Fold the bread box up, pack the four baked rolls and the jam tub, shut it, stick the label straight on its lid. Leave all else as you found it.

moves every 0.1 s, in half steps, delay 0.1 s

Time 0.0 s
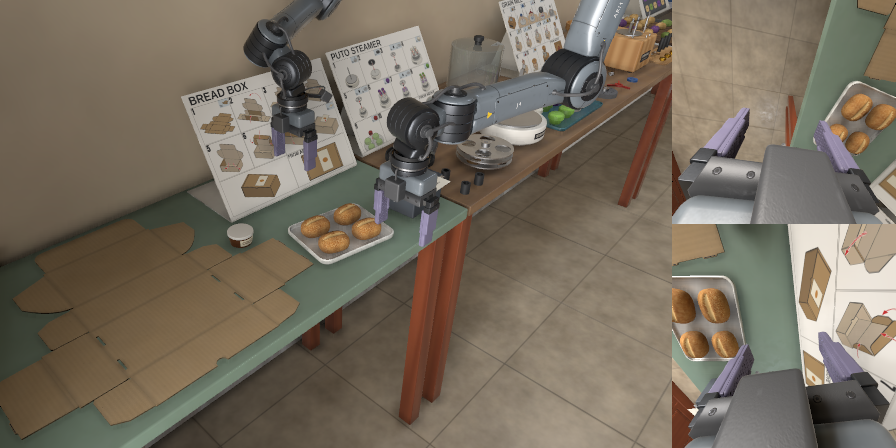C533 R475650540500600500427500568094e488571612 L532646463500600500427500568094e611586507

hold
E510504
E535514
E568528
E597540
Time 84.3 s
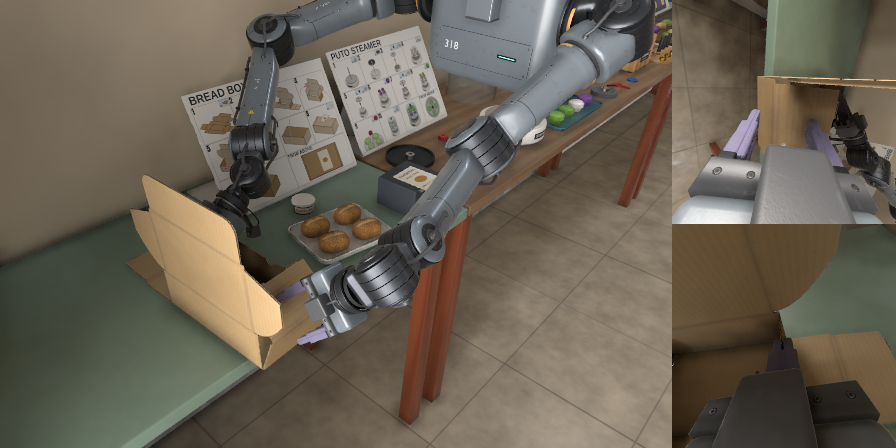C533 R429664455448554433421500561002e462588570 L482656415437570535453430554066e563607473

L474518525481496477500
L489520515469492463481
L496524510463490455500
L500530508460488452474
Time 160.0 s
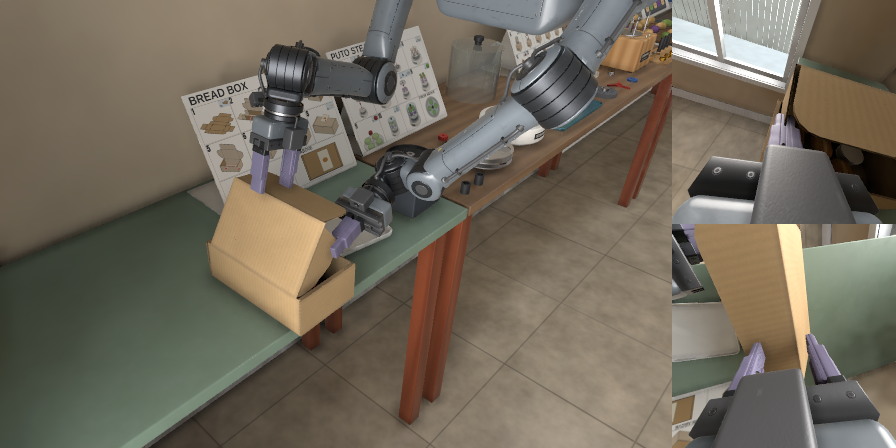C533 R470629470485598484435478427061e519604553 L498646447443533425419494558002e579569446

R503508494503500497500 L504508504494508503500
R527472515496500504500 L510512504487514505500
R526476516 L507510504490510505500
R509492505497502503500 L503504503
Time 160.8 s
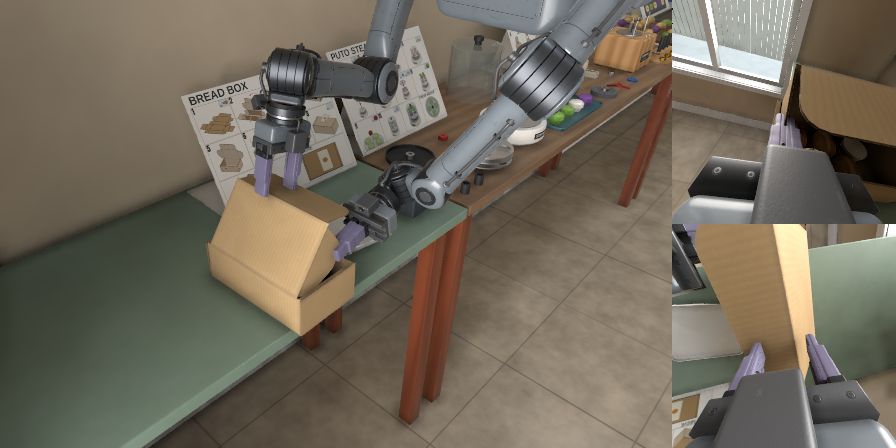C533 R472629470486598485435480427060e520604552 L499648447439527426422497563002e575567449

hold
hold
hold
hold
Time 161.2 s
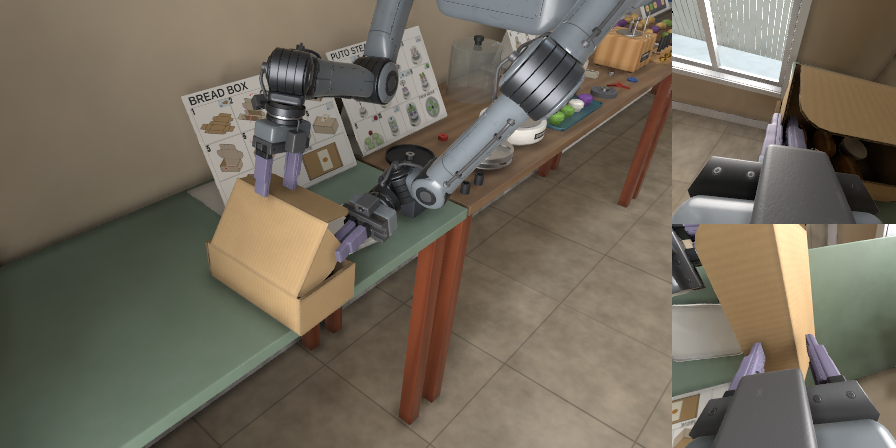C533 R472629470486598485435480427060e520604552 L499648447438527426423497563017e575567449

L504500504504500498500
L524498527518500484500
L547490549534500469500
L569476520530512471500
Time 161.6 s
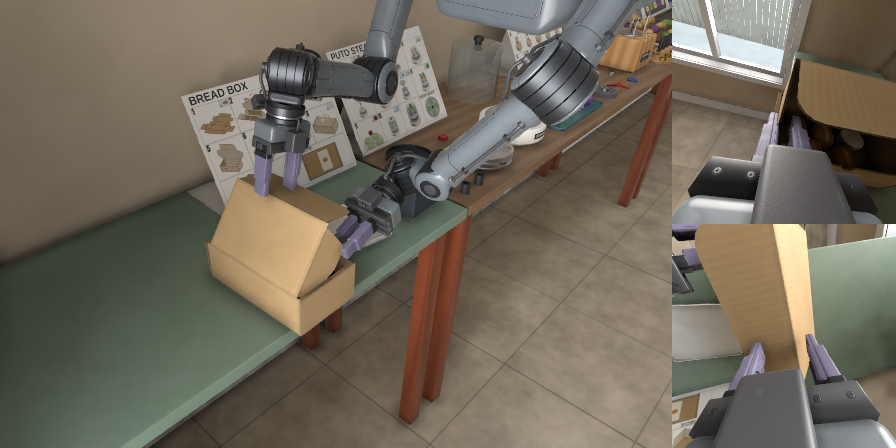C533 R472629470486598485435480427060e520604552 L503648451441539429422498563019e579567445

L584470474518530478481
R503502497 L582474447511538483500e630434424
R504504498 L566480444509540484500e637438444
R504506501 L522492441511544483500e622462468
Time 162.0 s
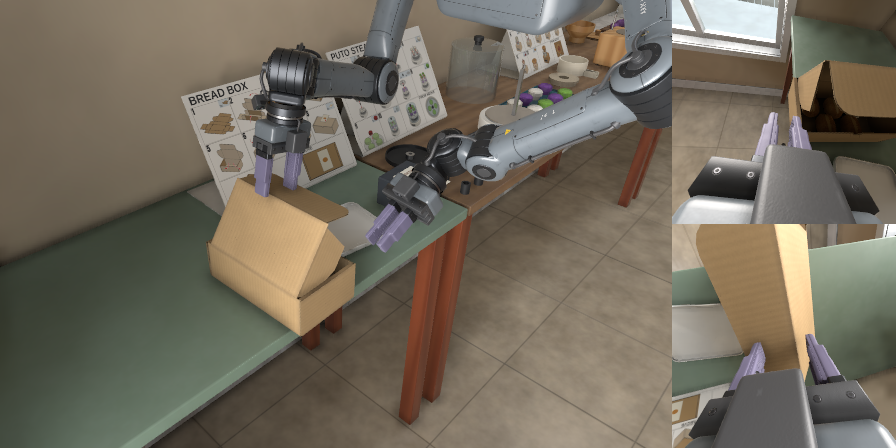C533 R472629470486598485435480427060e520604552 L520642446436558449438501578019e607560429

R507510504500498500500 L479504434511546480500e570468483
R509512505 L448514427513546477500e504464490
R509514505 L429518423513548477500e456464495
R509514505 L425518425513548477500e427472503
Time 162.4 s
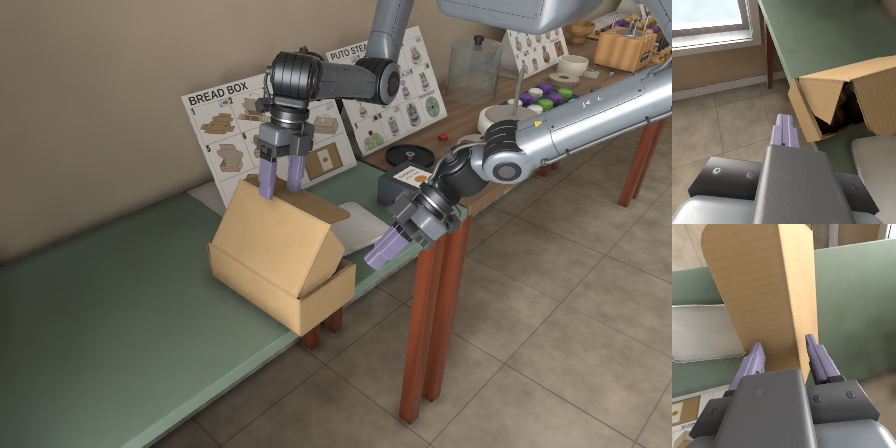C533 R474631471486598485435480427060e521605553 L513643431433571477468500595000e622552424

R510516507 L427516429513546477500e406482514
R510514504 L429516445512540481500e395496525
R507512504 L429522462511534485500e388510541
R507510504 L430528484508526488500
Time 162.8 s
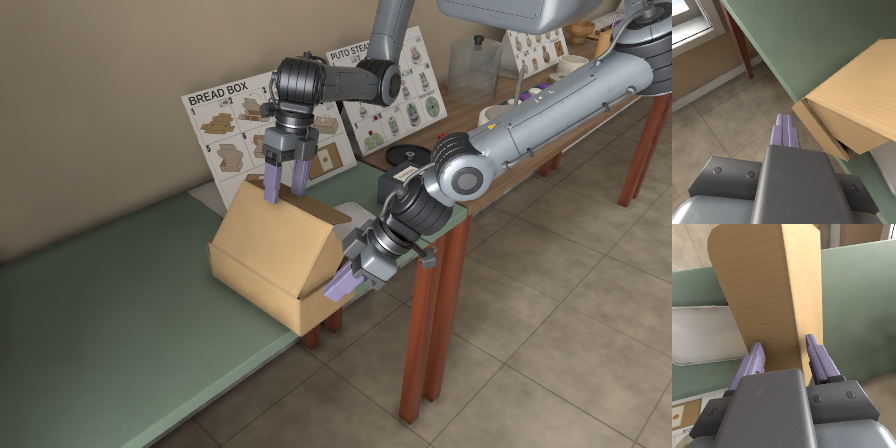C533 R476634472486598485435479426060e522607555 L497647417442581505500494600000e602548427

L425536510504518490500
R501504501 L421544536501510496500
L421550553
R500502503 L434550556
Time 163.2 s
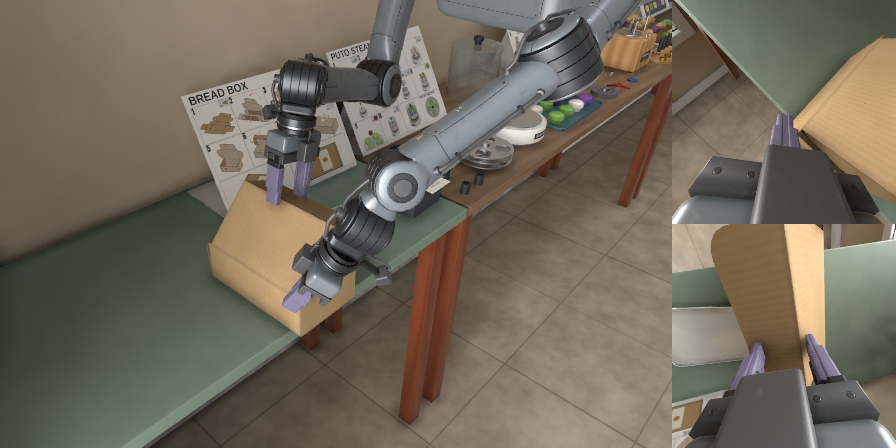C533 R477635472486598485435480427060e522607556 L480656421448584515513490599000e577557442

R500502503500498500500 L454540550e444552596
L474526534e470536565
L489512515e488518530
Le499506507
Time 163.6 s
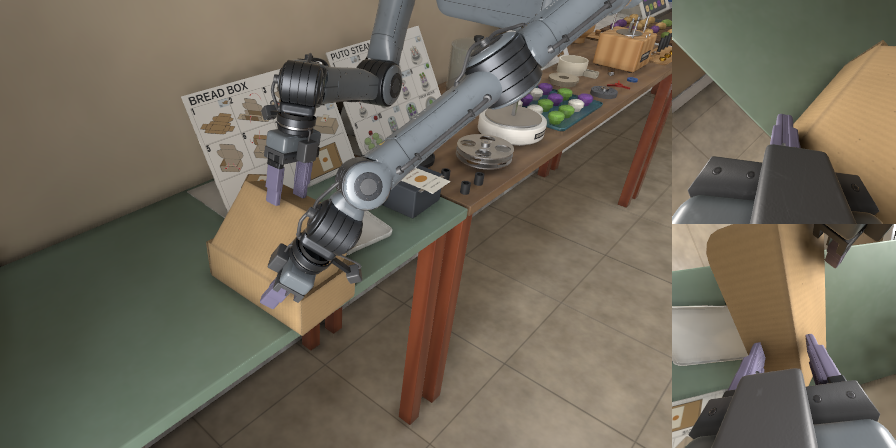C533 R477635473486598485436480426060e523607556 L471662430448584515513490599000e564568462

hold
hold
R496524496499500501500
R490546490497498503500
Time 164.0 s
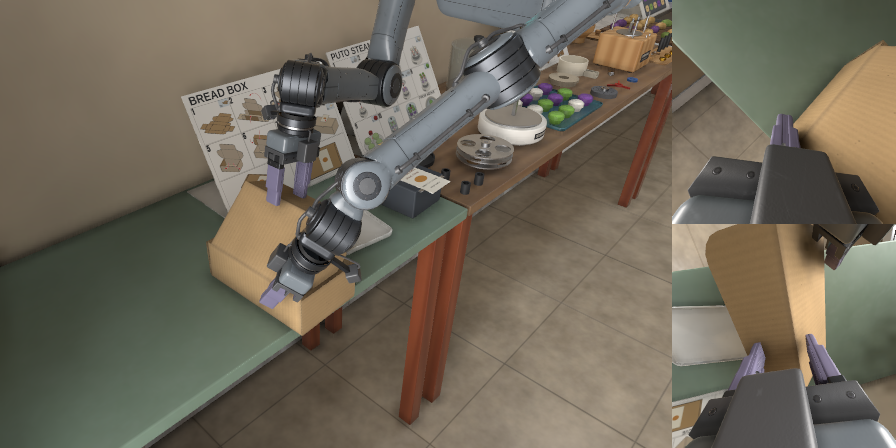C533 R477635472486598485436480426060e523607556 L471662430448584515513490599000e564569463

R482550484
R478544480
R487538488
R500532500
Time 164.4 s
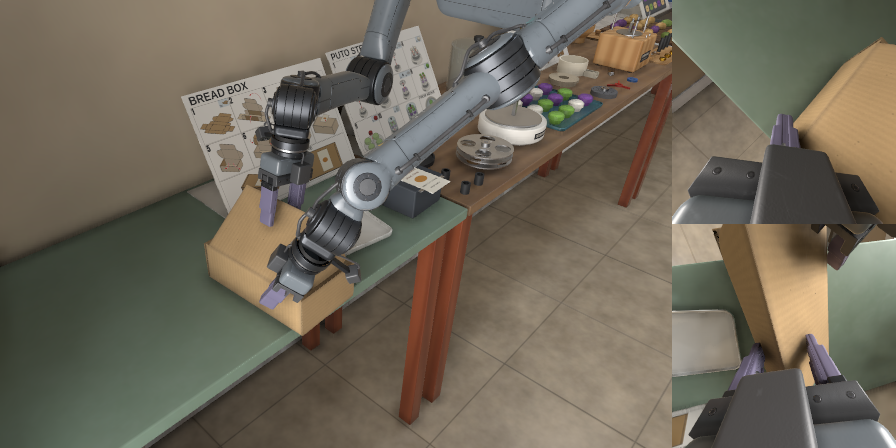C533 R473645469485598484437479425061e518606557 L471663430447584514512491599000e564569463

R507534507
R510530512
R524506527
R537490542
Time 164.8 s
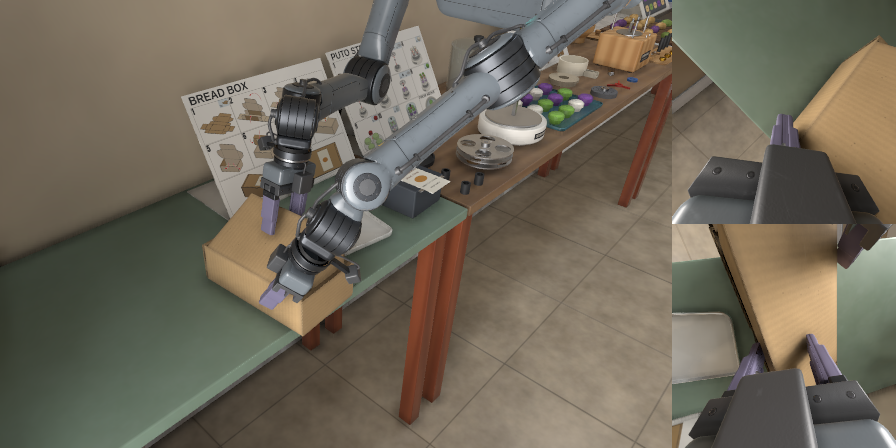C533 R474650470484597483437477426062e517607560 L471663430447584514512491599000e564569463

R532504536
R516530518
R506542511
R506542508
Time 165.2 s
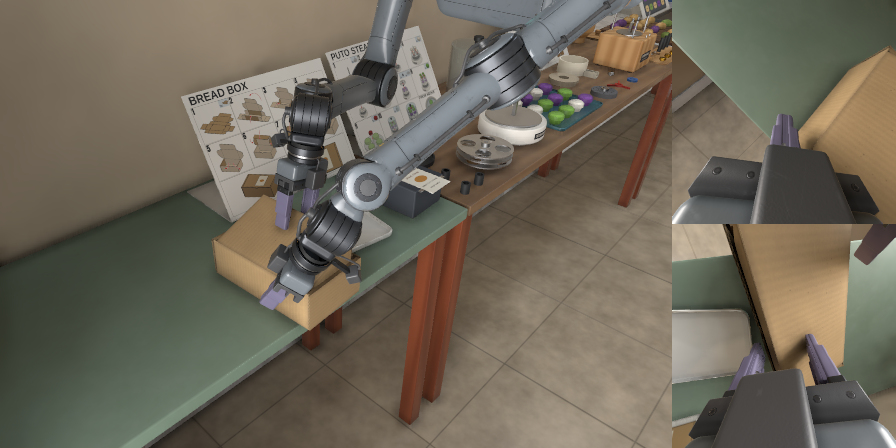C533 R480652476485597483437477426060e521611566 L471663430447584514512491599000e564569463

R505540507
R502534504
R502522504
hold
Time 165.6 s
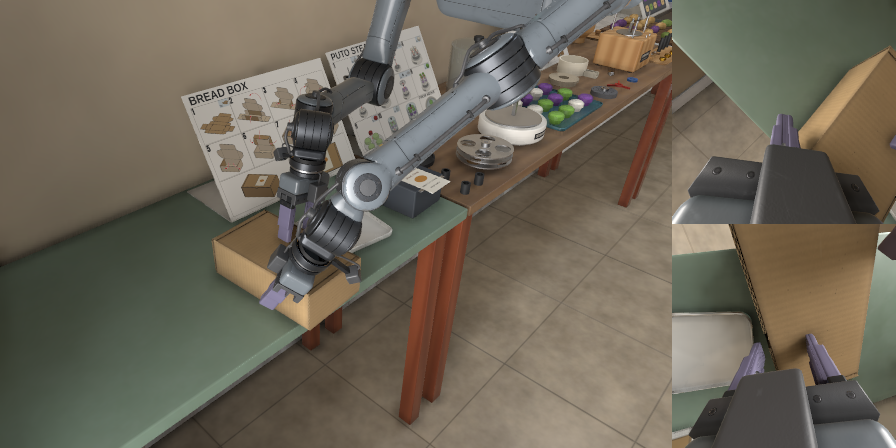C533 R480660477485597484437478426060e520611569 L471663430447584514512491599000e564569463

hold
R504486504 L515492495501498499500
R506468508 L527476492
R510458504 L529462486e552464417
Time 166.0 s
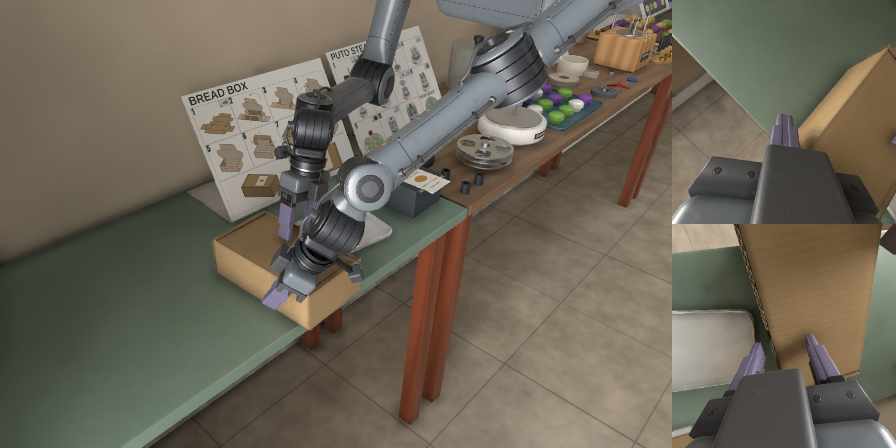C533 R481658479485598484437478426060e520612570 L473662430448584514511490599000e566567459

R509458505500498500500 L529462489e553478437
R506460511500498500460 L528466493500500500524e550484449
R503458508500490503460 L540460499506496500500
R499456504500476508460 L558446508513492498500
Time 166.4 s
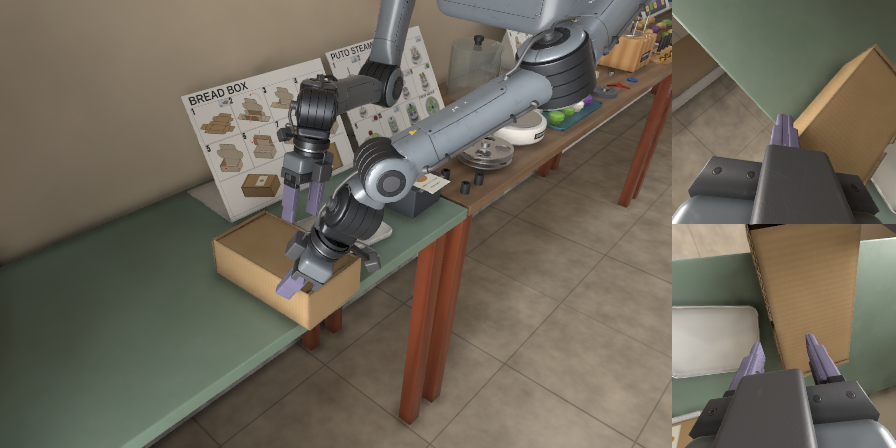C533 R483648480485597483438477425060e525612569 L479653428447584514510490599000e578561443

R493466499500462511500 L569444534524488498500
R486484495501450514500 L566458572537484499500
R479496494502444515460 L565472598545482498500
R477500492501442517464 L564474608549480497500e586522481
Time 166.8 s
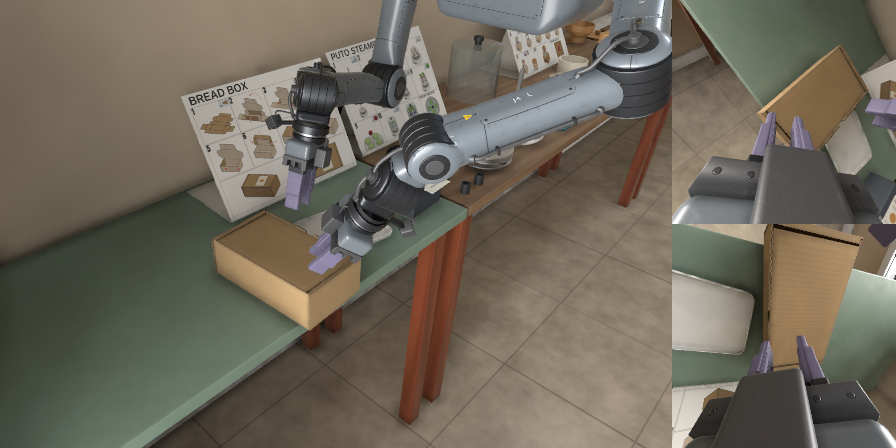C533 R480642480482596478468473409029e526612568 L494643438446580525499470595024e598558431

R480498489501442517500 L564474608549480497500e582524488
R481498488501442517500 L564474608549480497500e582530497
R480500489501442517500 L564474608552480497500e582534503
R481500491501442517500 L561474608552480497500e581534510
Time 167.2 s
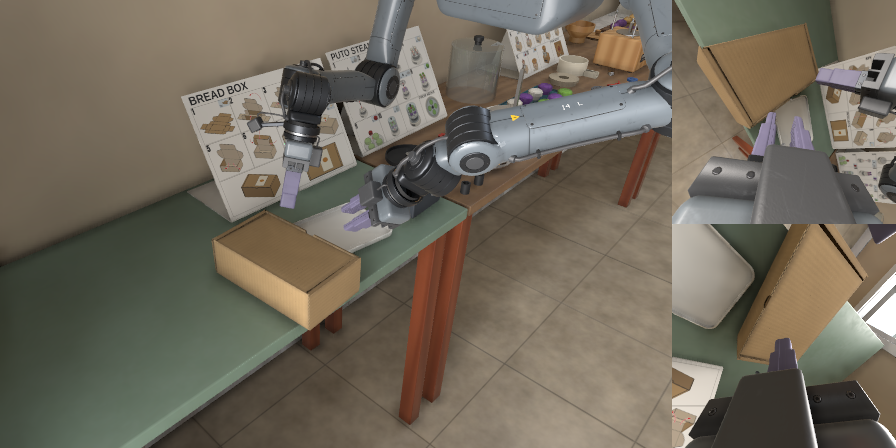C533 R476642477481594470515473405000e522611567 L508636462442569544485438577024e617563428

R480498489501442517500 L546480580538484497500e561526510
R481498491501442517500 L518492536e526510505
R480498489501442517500 L502500507506500500500
R480498489501442517500e460486499
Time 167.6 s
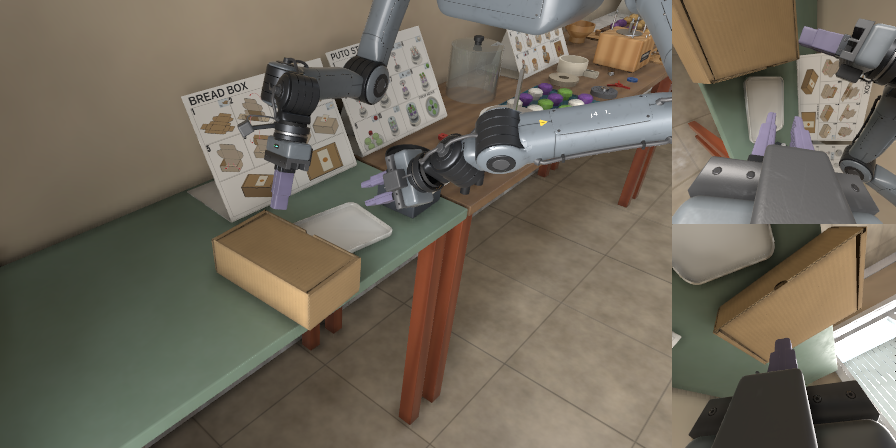C533 R472642475484592463558479421000e515609567 L515633475439560552477424561024e629568429

R481498491499442516500e456484500
R484500491499442516500e451480503
R481500491501440517500e449476505
R481498491501440517500
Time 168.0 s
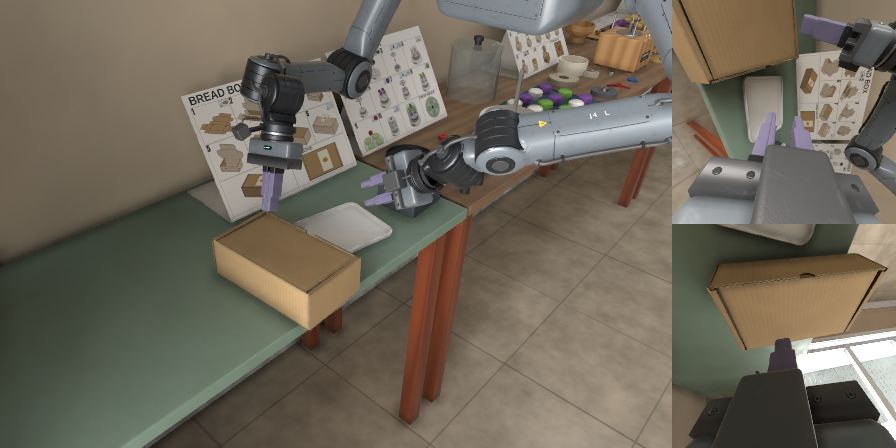C533 R467642473490590458589489456000e505606568 L515633475439559553477423560024e629568429

R484498491501442517500
R484500494501442517500
R483500492502442515500e460472493
R483498492501442517500e454464493
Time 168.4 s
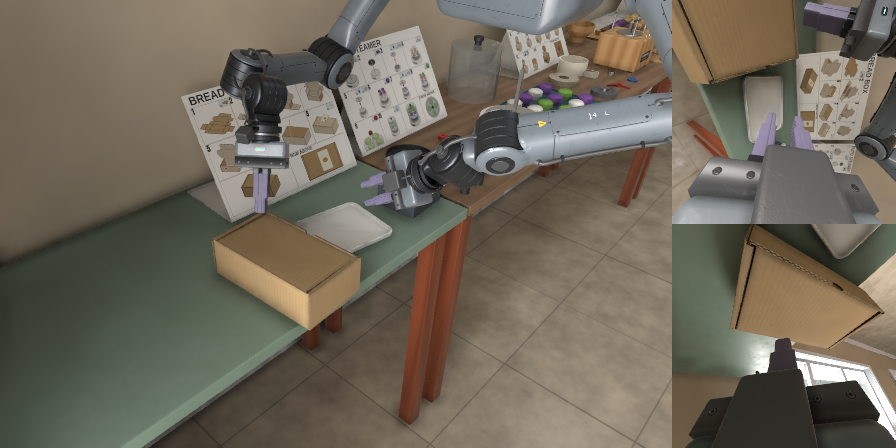C533 R464642471498590456600502500000e494600568 L515633475439559553477423560024e629568429

R484498491499442516500e439452501
R481500494501442517500e434442501
R480500495501442517500e438436497
R484498494499442516500e444434489
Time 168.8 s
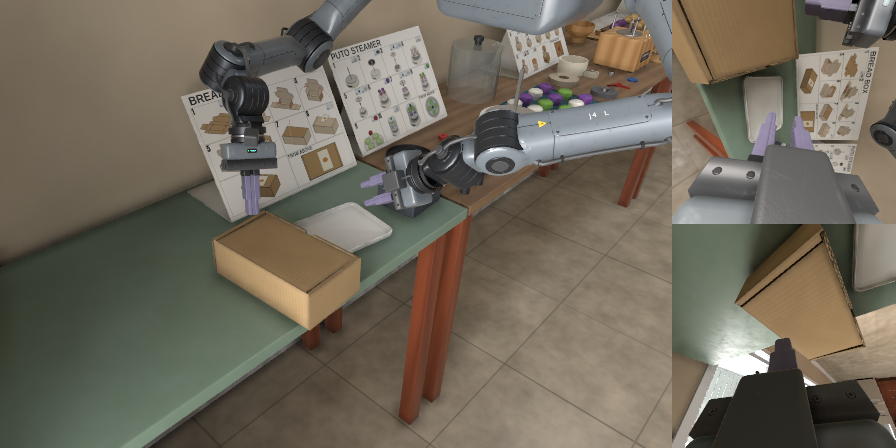C533 R460642469506590458589514543000e482590567 L515633475439559553477423560024e629568429

R487500496500458511500e464450489
R493500499502482504500e487478493
hold
R503500500500500500500
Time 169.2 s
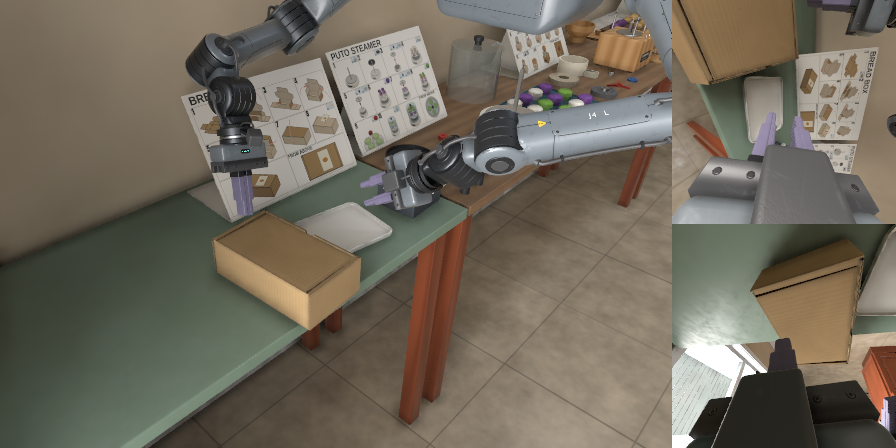C533 R457642469511591460574519564000e474580566 L515633475439559553477423560024e629568429

hold
L503504503501500501500
L518518516504500501500
L543540542507500501500e530516509
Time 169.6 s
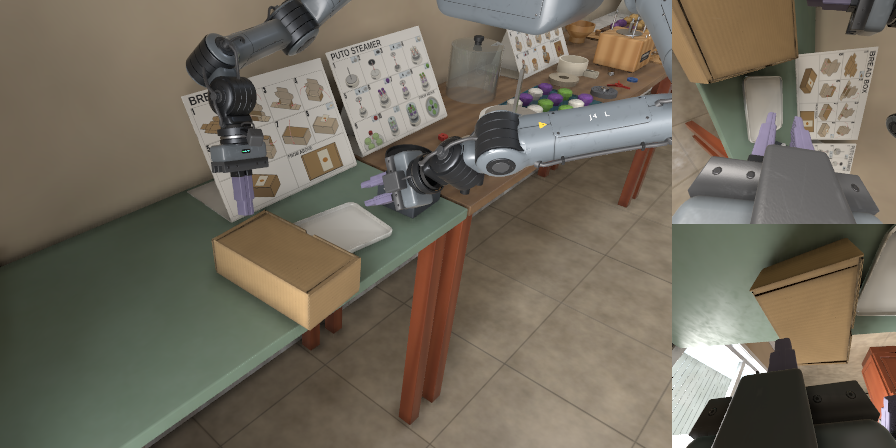C533 R458641469510591460575520564000e474580566 L516634476439558553478423559024e629569429

L571558568511498500500e546522515
L595568591517496499500e562528522
L615564609521494501500e572528528
L626552617524492501500e579522532
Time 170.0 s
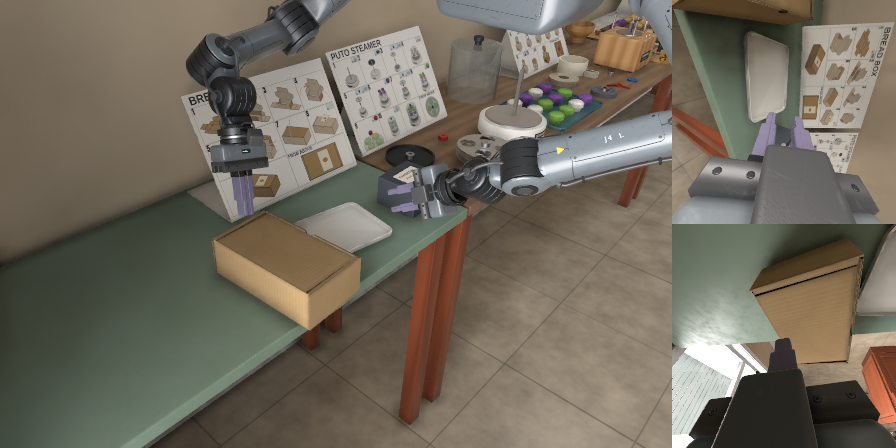C533 R458641469510591460575519564000e474580566 L533647493438553558477417551024e639573433

L627534613523488499500e578514534
L618518602521486498500e573508533
L601504583520486496500e562502527
L576496559514488497500e545498520
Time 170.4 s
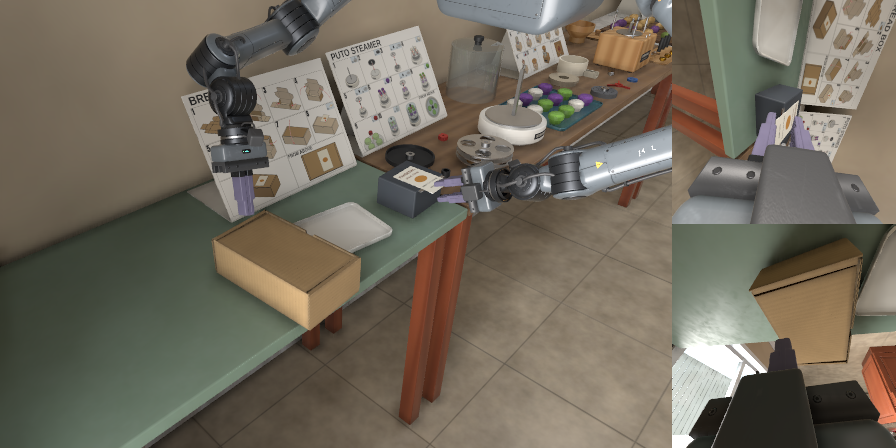C533 R458641469511591460575519564000e474580566 L560653516433544560472410534024e656577440

L547494538508492497500
L519498515
L504500504
hold
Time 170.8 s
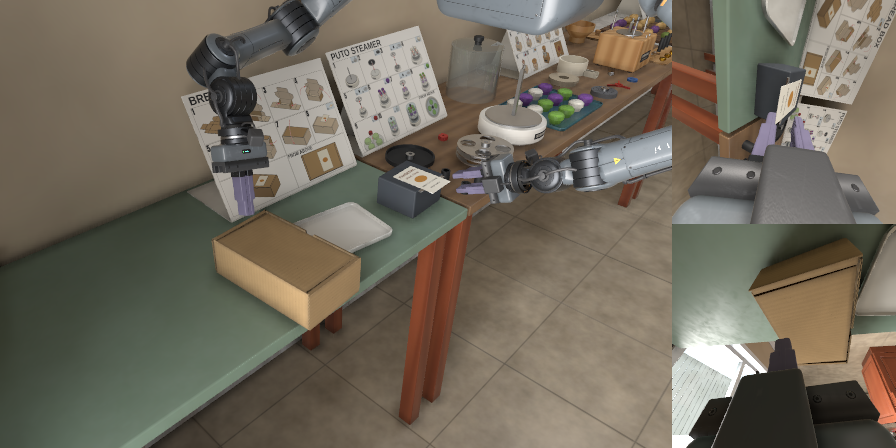C533 R458641469510591460575519564000e474580566 L569652523431542559468409527024e663576443

hold
L473524524503500503500
L447544546504500504500
L442532550504500504500
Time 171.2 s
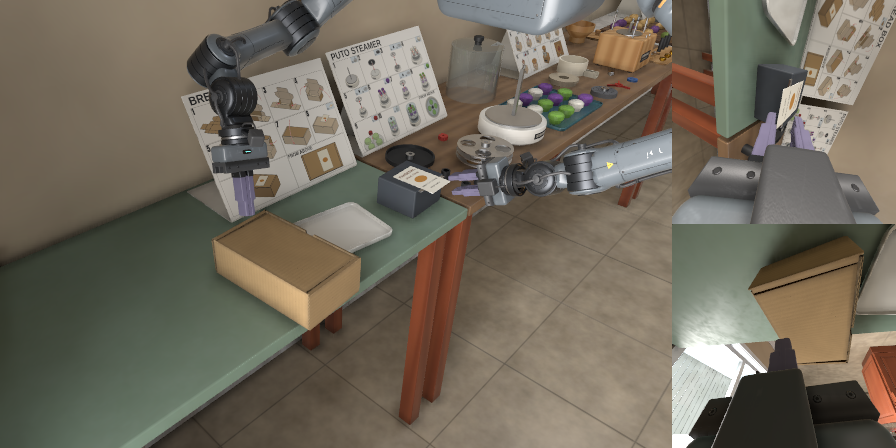C533 R458641468511591460575519564000e474580566 L565656526430540559470408526024e661580444

L459514533
L482504513
hold
hold
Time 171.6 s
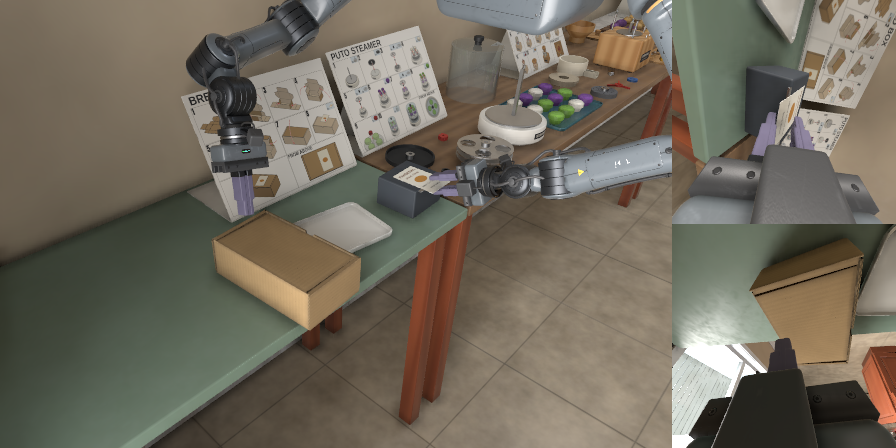C533 R458641469510591460575519564000e474580566 L558659533430538560471408525024e653589448

L500500500500500500476
hold
hold
hold
hold
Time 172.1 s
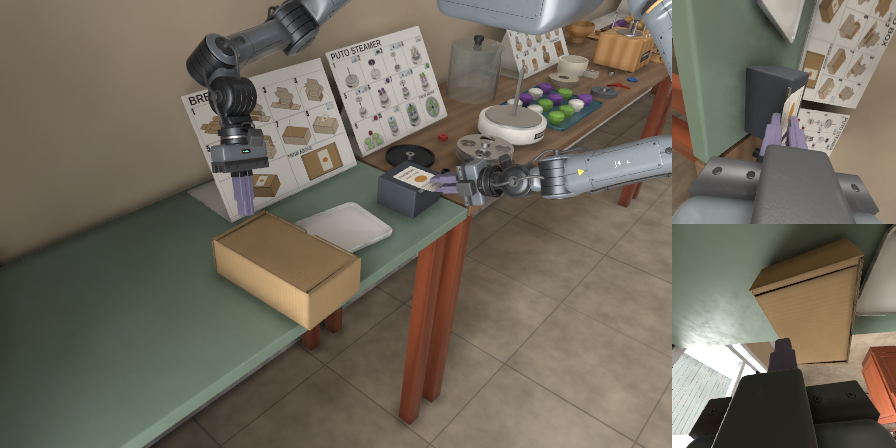C533 R458641469510591460575519564000e474580566 L558659533430538560471408525005e653589448

hold
hold
hold
Le490498493
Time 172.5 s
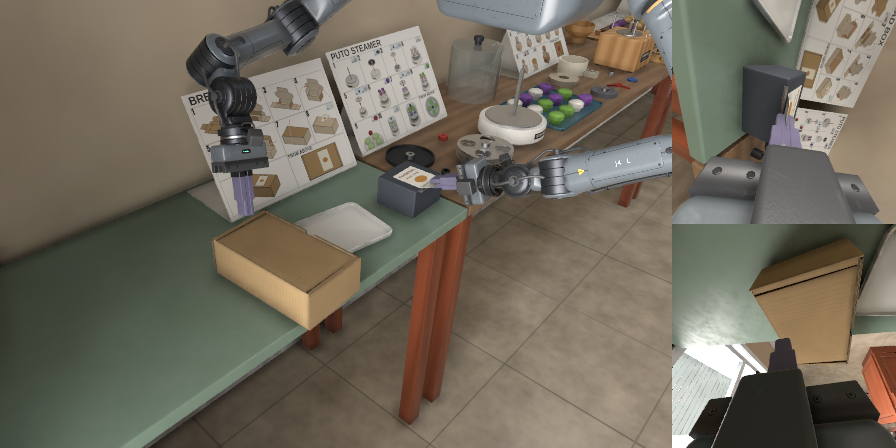C533 R458641469510591460575519564000e474580566 L557658533429537560472407524000e653589448

Le481494488
Le478494485
L501502499
L506482497
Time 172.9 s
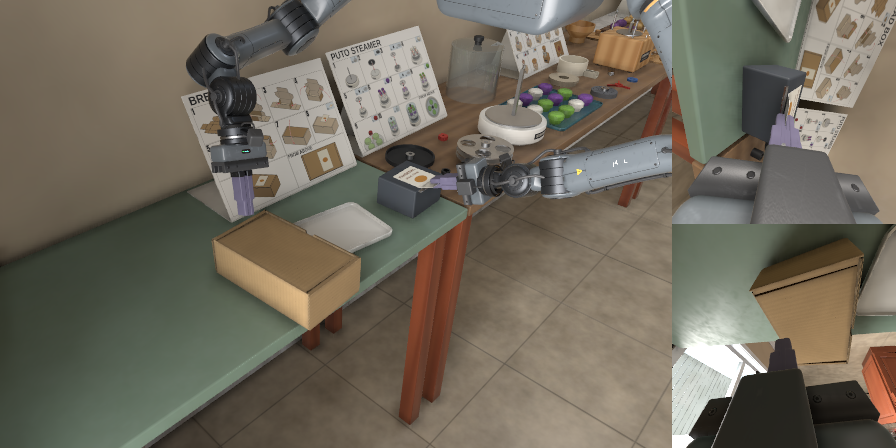C533 R458642469510591460575519564000e474580566 L557658533429537560472407524000e650588446

L508456494
L512436487
L509430478499496499500
R499500501 L500438465500484497500
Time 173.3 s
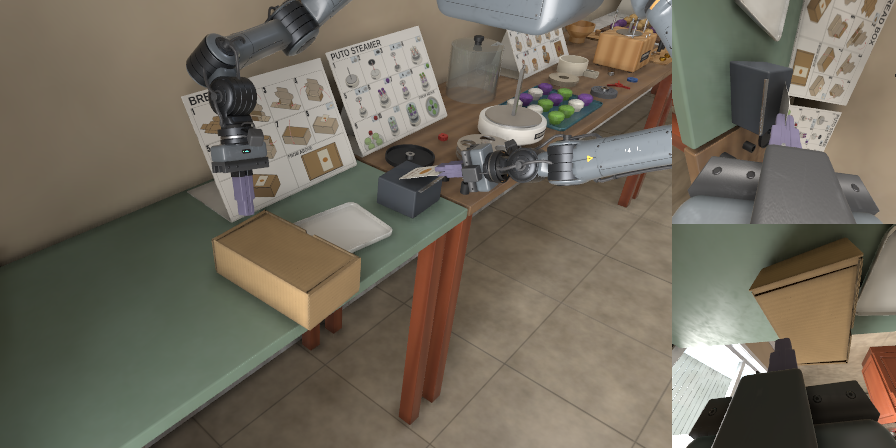C533 R458641469510591460575519564000e474580566 L559647531429539559470408525000e653583443

L488452448501470499500e535470494
L475470430500456500500
L463484414500446500500
L458494407500438500500
